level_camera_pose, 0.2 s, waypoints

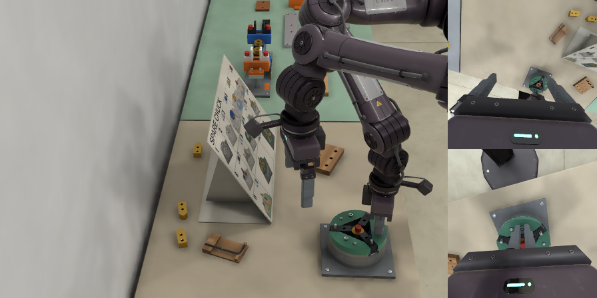R 306 1068 1067, 0 100 0, -24 0 -97, 8. L 100 794 926, 0 100 0, -16 0 99, 110. Base. Camera 1161, -3 61 79, 100 5 0
R576767517500600500476500403008 L525698482500600500484500599110 B500500500

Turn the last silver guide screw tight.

R576767517500600500457500410000
